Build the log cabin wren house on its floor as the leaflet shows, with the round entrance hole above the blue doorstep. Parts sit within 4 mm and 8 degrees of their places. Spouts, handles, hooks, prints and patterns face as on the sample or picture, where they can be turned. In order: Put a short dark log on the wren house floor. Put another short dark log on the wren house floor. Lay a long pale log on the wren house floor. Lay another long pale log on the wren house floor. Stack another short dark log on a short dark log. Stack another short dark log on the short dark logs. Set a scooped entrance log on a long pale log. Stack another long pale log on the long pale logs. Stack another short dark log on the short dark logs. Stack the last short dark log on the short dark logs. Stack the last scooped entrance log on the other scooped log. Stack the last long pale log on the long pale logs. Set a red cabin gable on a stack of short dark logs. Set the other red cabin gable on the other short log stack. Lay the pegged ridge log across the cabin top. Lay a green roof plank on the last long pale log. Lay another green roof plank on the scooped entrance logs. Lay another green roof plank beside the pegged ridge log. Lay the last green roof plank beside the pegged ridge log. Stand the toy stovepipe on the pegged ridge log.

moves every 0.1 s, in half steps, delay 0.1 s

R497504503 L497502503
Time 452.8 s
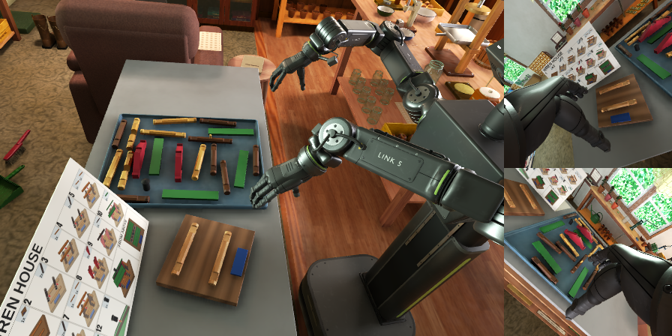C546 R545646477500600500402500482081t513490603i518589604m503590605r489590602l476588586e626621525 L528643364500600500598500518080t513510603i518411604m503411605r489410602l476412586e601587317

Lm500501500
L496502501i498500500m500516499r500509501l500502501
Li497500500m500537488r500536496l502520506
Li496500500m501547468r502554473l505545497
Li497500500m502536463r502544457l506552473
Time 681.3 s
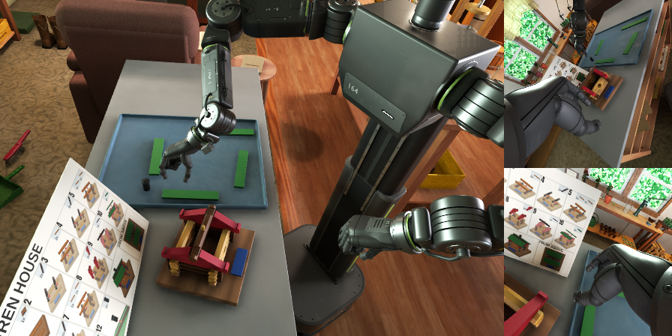C546 R465672399496595469401499511027t512512605i513566606m505536562r491534556l481534549e493597480 L562635327497600497584501447017t512482604i512440605m506464562r492466555l482467550e656584312

R430528633510486499500e518490579
R433532633510488499500e519494569
R439542633510488499500e522502563
R443548632508488500500e520502554
R447556630508488500500
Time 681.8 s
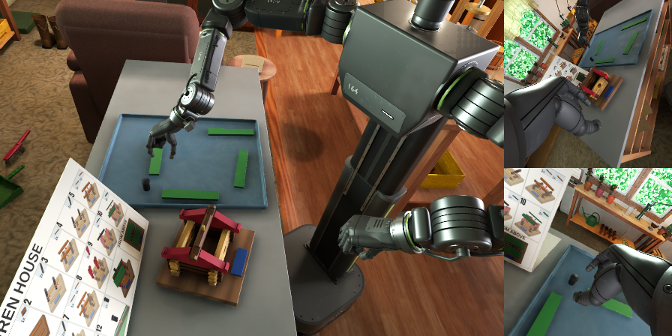C546 R452677424499597475400499503027t512512605i513566606m505536562r491534556l481534549e497595497 L562635327497600497584501447017t512482604i512440605m506464562r492466555l482467550e656585312

R450564628508488500500
R457572618508490500500
R464578605507490501500
R475578585506492500500
R482574564504494501500
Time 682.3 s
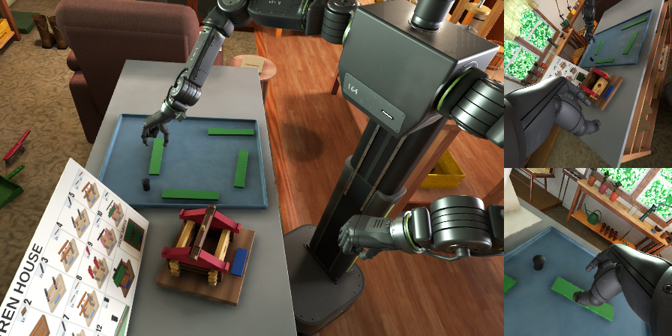C546 R442691449501598480400500494027t512512605i513566606m505536562r491534556l481534549e501599504 L562635327497600497584501447017t512482604i512440605m506464562r492466555l482467550e656585312

R489560543503496500500
R493546527503496500500
R499528516
hold
hold
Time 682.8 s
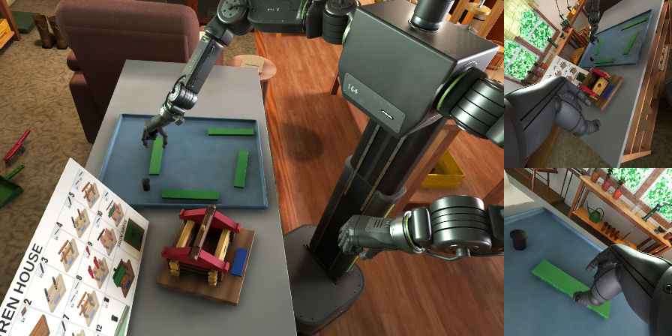C546 R440700456502598482400500491027t512512605i513566606m505536562r491534556l481534549e501604503 L562635327497600497584501447017t512482604i512440605m506464562r492466555l482467550e656585312

hold
R500502503
hold
R500504503
R500512503
R501522504
R501536504
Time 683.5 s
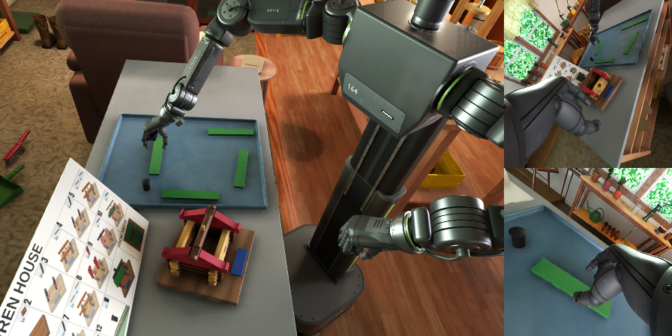C546 R439701456502598482400500491027t512512605i513566606m505536562r491534556l481534549e501605502 L562635327497600497584501447017t512482604i512440605m506464562r492466555l482467550e656585312

R503546503
R501546501500502503500e498536467
R501542501
R501532501
R501522504500500500500
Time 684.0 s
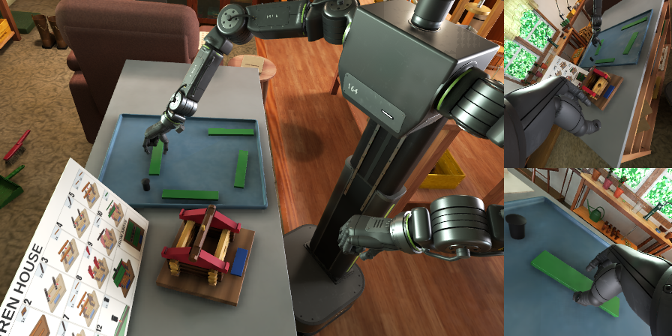C546 R439708456501598483400500492027t512512605i513566606m505536562r491534556l481534549e501610499 L562635327497600497584501447017t512482604i512440605m506464562r492466555l482467550e656585312

hold
R501508504
hold
Rt500504500i500497500l501499501
Rt500506500i500495500
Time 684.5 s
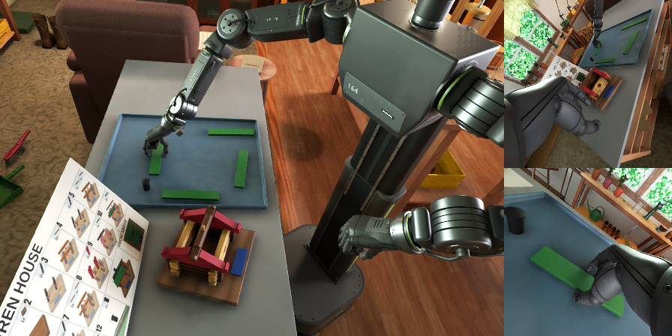C546 R439711456501598483400500492027t512512605i513566606m505536562r491534556l482534549e502612497 L562635327497600497584501447017t512482604i512440605m506464562r492466555l482467550e656584312

Rt500506500i500494500
Rt500505500i500494500
Rt500505500i500494500
Rt500501500i500497500
Rt501505499i501494499m500500499r500500499l500500499
